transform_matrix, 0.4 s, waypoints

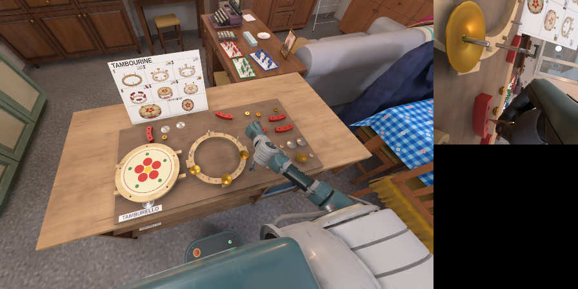R 519 -343 62, 46 -72 -51, 84 54 0, 0, tips 15 39 124, 17 51 125, 7 44 66, -9 40 58, -21 40 53. Base. Camera 119 -23 680, 52 -14 -84, -27 -96 0
matrix: -0.281 0.840 0.464 0.519 0.431 0.543 -0.721 -0.343 -0.857 -0.002 -0.515 0.062; gripper: 0.000; thumb: 0.015 0.039 0.124; index: 0.017 0.051 0.125; middle: 0.007 0.044 0.066; ring: -0.009 0.040 0.058; little: -0.021 0.040 0.053
base: 0.000 0.000 0.000

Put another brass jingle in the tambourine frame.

matrix: -0.281 0.840 0.464 0.520 0.435 0.543 -0.718 -0.343 -0.855 0.001 -0.518 0.070; thumb: 0.016 0.049 0.121; index: 0.018 0.041 0.122; middle: 0.007 0.045 0.062; ring: -0.010 0.042 0.057; little: -0.021 0.042 0.052
